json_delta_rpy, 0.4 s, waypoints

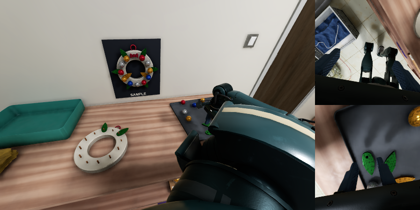R 152 -584 64, 0 0 -100, 77 -64 0, 39. L 362 206 346, 0 0 -100, 0 -100 0, 110. Base. Head -50 35. Camera 86 -68 507, 53 -63 -57, -77 -64 0

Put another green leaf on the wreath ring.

{"right": {"position": {"x": -0.5, "y": 1.3, "z": -48.7}, "rotation": {"roll": 0.1, "pitch": -0.1, "yaw": 0.2}}, "left": {"position": {"x": 0.0, "y": 0.1, "z": 0.0}}, "base": {"forward": -0.1, "left": 0.0, "turn_left": 0.0}}
